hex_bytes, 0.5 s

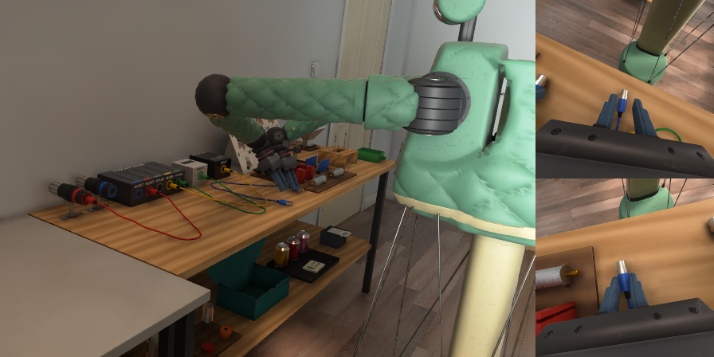R 160 585 1948, 44 86 -26, -50 0 -87, 18. L 107 538 1777, 57 80 -19, -33 1 -95, 29. Camera 607, 3 28 96, 100 -9 0

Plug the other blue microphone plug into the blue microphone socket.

7FB803805800800800FF369F80C9C67D9781806BDA
